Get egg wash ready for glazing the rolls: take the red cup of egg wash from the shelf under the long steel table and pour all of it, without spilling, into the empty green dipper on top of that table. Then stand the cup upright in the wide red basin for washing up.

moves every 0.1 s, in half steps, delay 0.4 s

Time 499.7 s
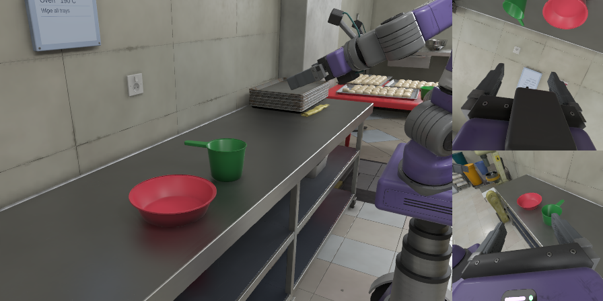C520 R592544582417535456451496587094e704497578 L545537474439542568433518428094e645491466

hold
R500504500 L500504500
R500512500e500512500 L500512500e500512500
R500524500e501526498 L500524500e500526500
R500534500e501538498 L500534500e500538500
R500542500e500542500 L500542500e500542500
R500552500e496542502 L500552500e498542499
R500552500e496540502 L500550500e497540498
R500544500e499540502 L500544500e498540499
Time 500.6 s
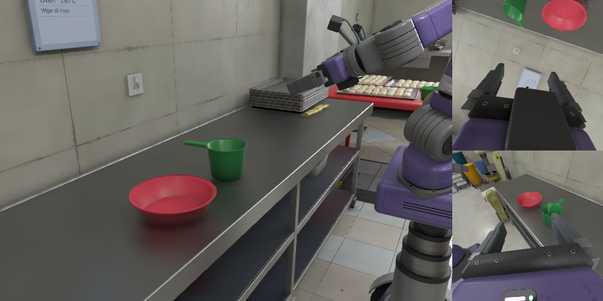C520 R592549582418535456451496587094e703502578 L545542474439542568433518428094e645496466

R500540500e500540500 L500540500e500540500
R500540500e500540500 L500540500e500540500
R500538500e500540500 L500538500e500540500
R500538500e500540500 L500538500e500540500
R500538500e500540500 L500540500e500540500
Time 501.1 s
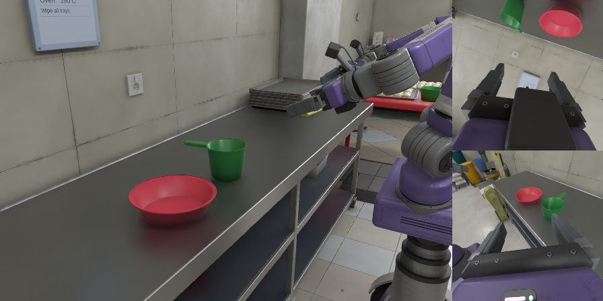C520 R592562582417535456451496587094e703513578 L545555474439542568433518428094e645508466

R500540500e500540500 L500540500e500540500
R500540500e500540500 L500540500e500540500
R500540500e500540500 L500540500e500540500
R500540500e500540500 L500540500e500540500
R500538500e500540500 L500540500e500540500
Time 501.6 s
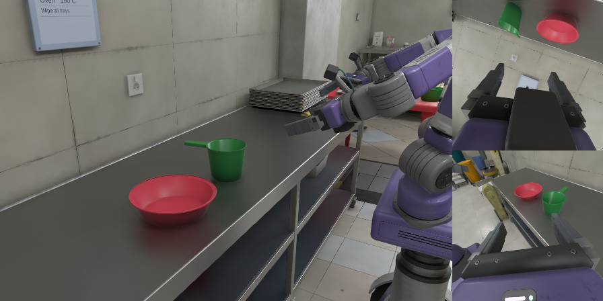C520 R592573582417535456451496587094e703524578 L545566474439542568433518428094e645519466

R500538500e500540500 L500538500e502540501
R500534500e503540499 L500534500e502540501
R500526500e505540496 L500526500e503540502
R500514500e504526498 L500514500e503526502
hold
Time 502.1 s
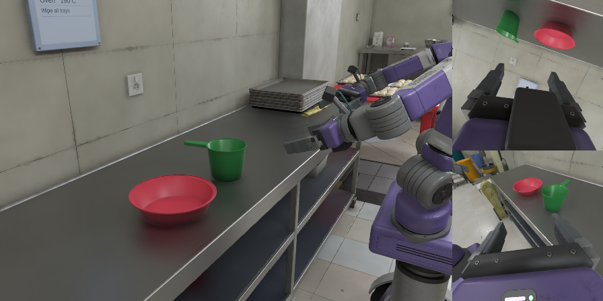C520 R592584582418535456451496587094e703535578 L545577474439542568433518428094e645530466

hold
hold
hold
hold
L503508523493506503500
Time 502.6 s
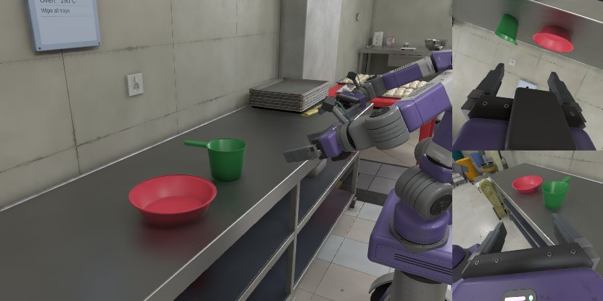C520 R592588583417535456451495587094e704541578 L545580474439542568433518428094e645536466

L503516549489516507500
L507522579481524512500
L509530598475532515500
L511536614472538520500
L511542618471540522500
L513546615471542522500
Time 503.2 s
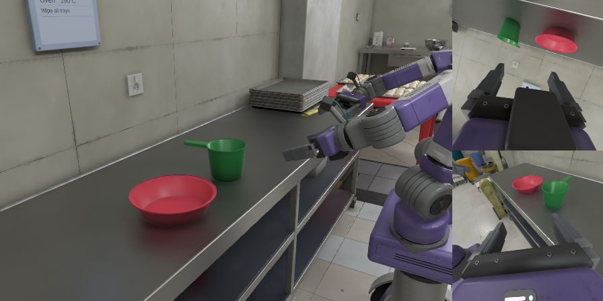C520 R592588582417535456451496587094e704541578 L545583482443544570427511433094e646536466

L515548611471542522500
L515552604472542523500
L514554597475544522500
L515558588478546524500
L515562581480546525496
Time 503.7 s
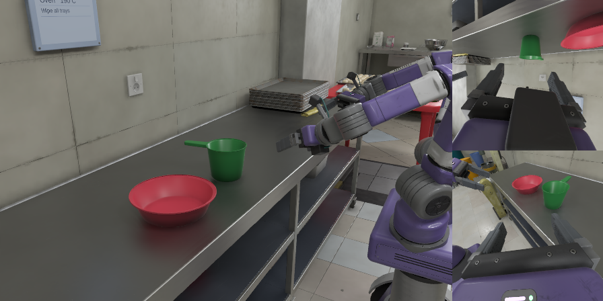C520 R592588582417535456451496587094e704541578 L549594513461554574408480466094e640536462

L515566572482546526500
L516570563484546527490
L519574551486546527500
L520576540490546529492
L519576530491544530500
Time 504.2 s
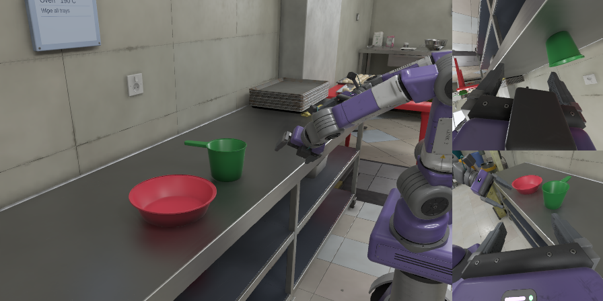C520 R592588582417535456451496587094e704541578 L553610538479564574411456513094e619537461

L519576518491542530494
L516576505493540531500e432534497
L510576494493538531494e432542485
L502580485494536534500
L494588478495534536494
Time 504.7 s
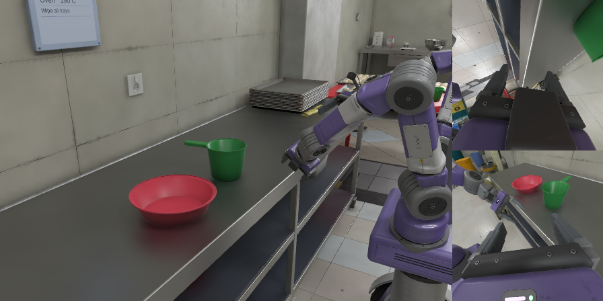C520 R592588582417535456451496587094e704541578 L558631550493569572441438552072e598543464

L483598469494532541500
L469602463495528548494
L454602461496522554500
L442600461495516555496
L427592466493508554500
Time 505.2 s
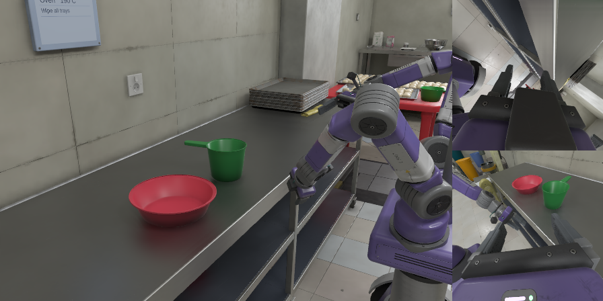C520 R592588583418535456451496587094e704541578 L559654547495571570485430570060e576563453

L415582475492502556500
L403570484490498555500
L393558492490494555500
L385542501490490555500e496610514
L380526510490486555500e494604529
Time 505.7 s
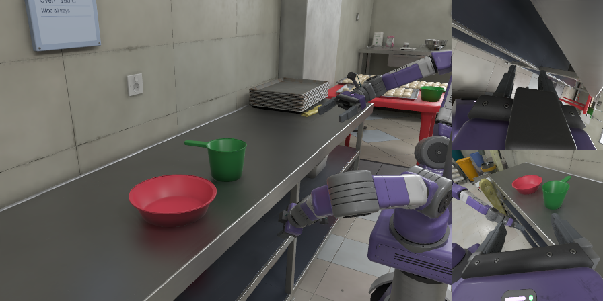C520 R592588582418535456451496587094e704541578 L543681537471566569531438573050e567605434

L374506520491484553500e488590547
L371490528493482551500e484578562
L375480534495482548500e481566575
L385476541496484542500e481554582
L408480536498488531500
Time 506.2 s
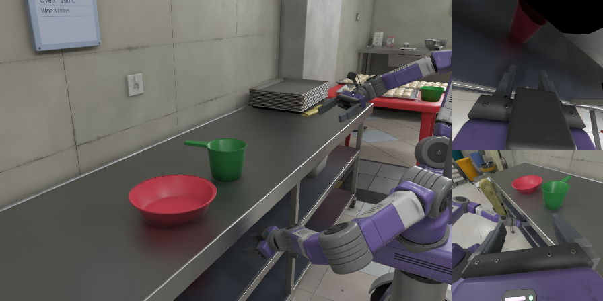C520 R592588582417535456451496587094e704541578 L512693537435547559549467581050e566633439

L437484528499492521500
L468490518500496512500
hold
hold
hold
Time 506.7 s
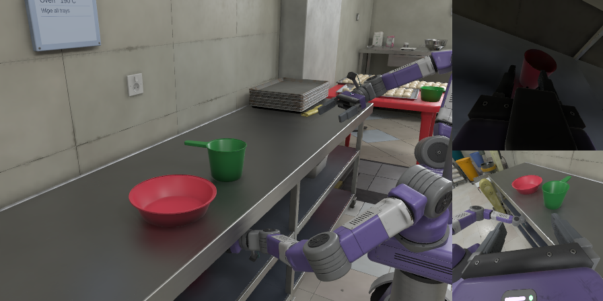C520 R592588583417535456451496587094e704541578 L482688545414520547545489588050e562646457

hold
L478502513
L459506526
L450510533
L448512532
L449514530
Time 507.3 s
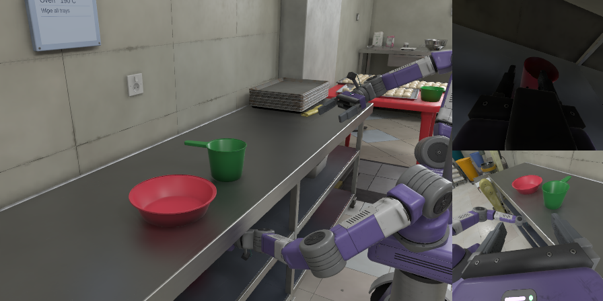C520 R592588582417535456451496587094e704541578 L479687547413517546545491589050e561647461

L451514527501500498490e500516566
L459514522
L468512518500500500486
L476508513
L483506509
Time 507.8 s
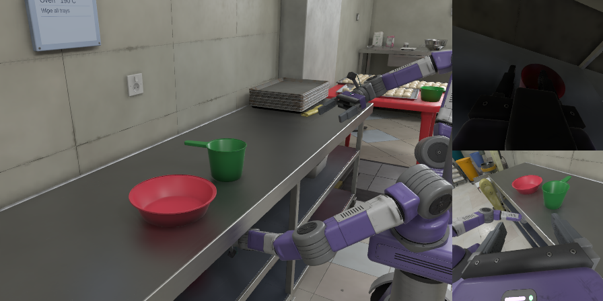C520 R592588582417535456451496587094e704541578 L465690556413517546545491589050e559649478

L491504504
hold
hold
L499500502500500500464
hold
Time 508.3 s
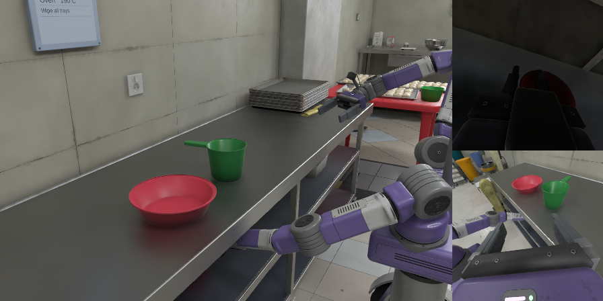C520 R592588582417535456451496587094e704541578 L458693560413517546545490589036e560651489

hold
hold
hold
hold
hold
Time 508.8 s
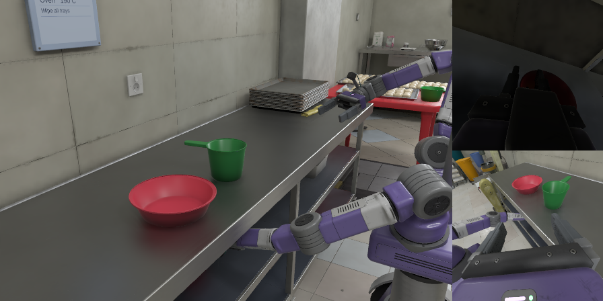C520 R592588582417535456451496587094e704541578 L457693560413517546545490589023e560651489

hold
L509500496
L518498490
L529498482
L538496476
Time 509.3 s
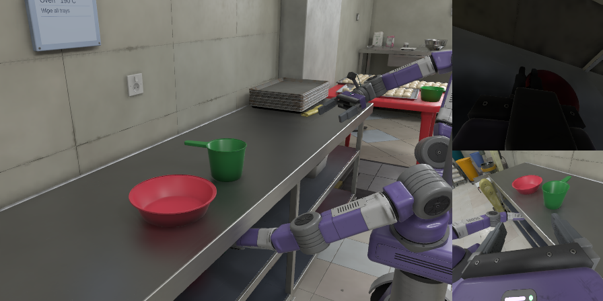C520 R592588582417535456451496587094e704541578 L457693560413518546545490589012e560650489

L548498470498500499500
L553500466e505500429
L554502467e512504433
L554500467e514502438
L554500467497502501500e514500441
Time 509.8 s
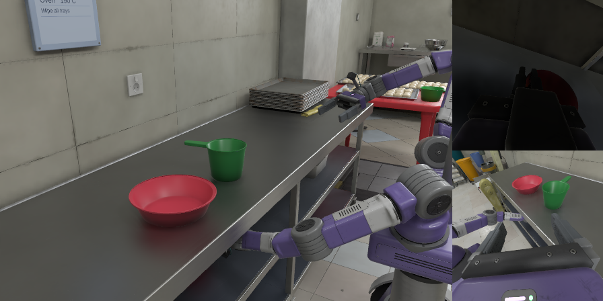C520 R592588582418535456451496587094e704541578 L465692556413518546544490589012e560649475

L554502467e517500445
L554502467498500499500e519502449
L554500467
L553502466
L551502470
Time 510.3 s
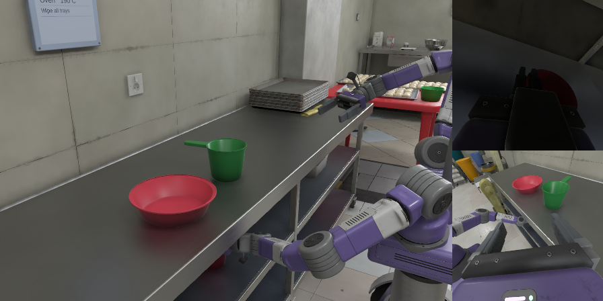C520 R592588582418535456451496587094e704541578 L480692546413519546545490589011e563650458

L543504475498500499500
L534506478
L523506486
L514504492499502502529
L508506495
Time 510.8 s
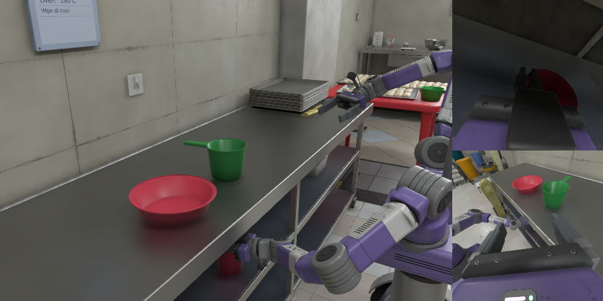C520 R592588582418535456451496587094e704541578 L495692537413520545544490589011e569649445

hold
L500506500498500499500
hold
hold
hold
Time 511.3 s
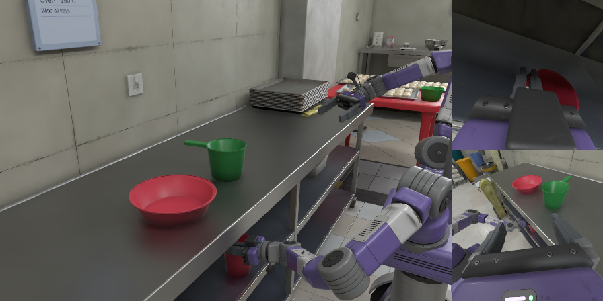C520 R592588582417535456451496587094e704541578 L499693534413520545544491589011e570650442

hold
hold
L499500502497500493500
L498502503493500484500
L500506504489500475500e474456508
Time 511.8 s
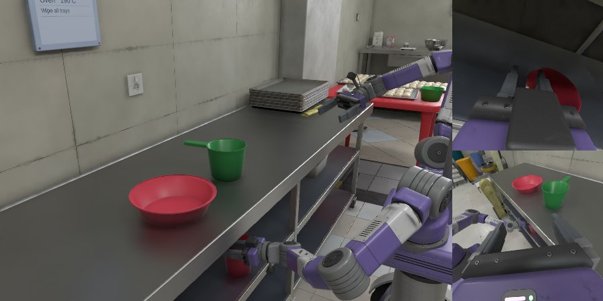C520 R592588582418535456451496587094e704541578 L499693534413521545544491589040e570650443

L500508504487498471500
L500506504485498470500
L501506505485500470500
L501504503489500475500
L499502502494498483500
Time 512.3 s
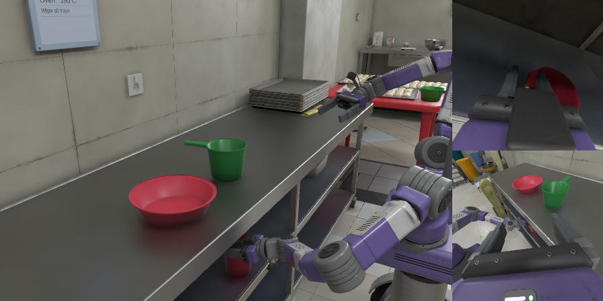C520 R592588582417535456451496587094e704541578 L499694535417535543543490590040e565640444

L502500501496500491500
hold
L500500500
hold
L500502500
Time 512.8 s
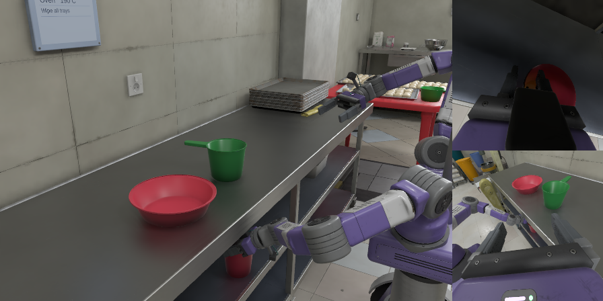C520 R592588582417535456451496587094e704541578 L499695536427556538540490591040e559627449

L503506499
L507510500500498500496
L507512500
L506512501501500498500e504514498
L504506500e504512498
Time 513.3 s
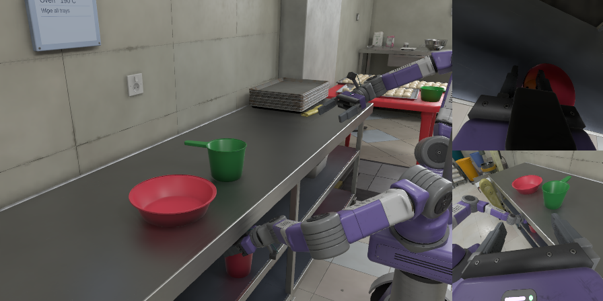C520 R592588582418535456451496587094e704541578 L500696536427557538540491591040e559627449

hold
L500500500
L500502500500500500464
hold
hold
